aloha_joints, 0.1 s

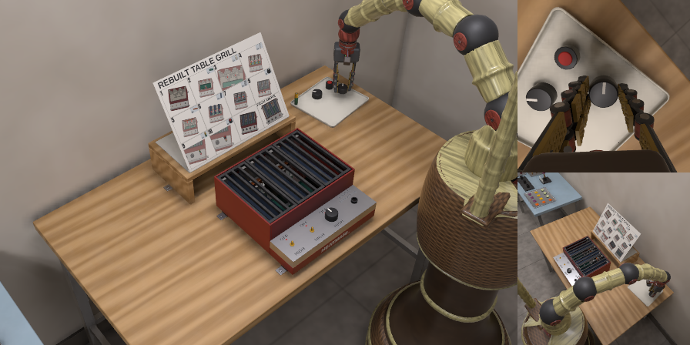R joints 20 53 26 55 0 47 31, 729 -254 50, 0 0 -100, -78 -63 0, 38. Torso joints 293. Base. Camera -339 1401 1503, 48 -53 -70, -74 -67 0
[0.351, 0.919, 0.446, 0.953, 0.007, 0.816, 0.533, 0.28, 0.293, 0.000, 0.000, 0.000]

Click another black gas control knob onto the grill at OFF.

[0.310, 0.782, 0.502, 1.079, 0.008, 0.773, 0.531, 0.21, 0.293, 0.000, 0.000, 0.000]
